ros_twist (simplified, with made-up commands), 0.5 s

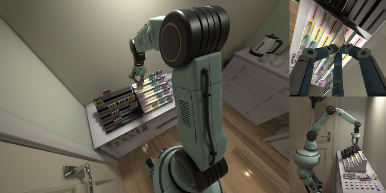R 499 -40 1041, -1 1 -100, 100 0 -1, 0, tips 0 -9 146, 6 4 145, -6 4 145. Base. Head -29 52. Camera 38 174 1525, 54 -30 -79, -48 -88 0

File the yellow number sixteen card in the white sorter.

twist: {linear: {x: -0.103, y: -0.125, z: -0.114}, angular: {x: 0.00, y: 0.04, z: 0.00}}
gripper: {position: 0.000}
thumb: {thumb_x: 0.000, thumb_y: 0.000, thumb_z: 0.000}
index: {index_x: 0.000, index_y: 0.000, index_z: 0.000}
middle: {middle_x: 0.000, middle_y: 0.000, middle_z: 0.000}
cmd_vel: {linear: {x: 0.000, y: 0.000}, angular: {z: 0.000}}
head: {pan: 0.00, tilt: 0.00}
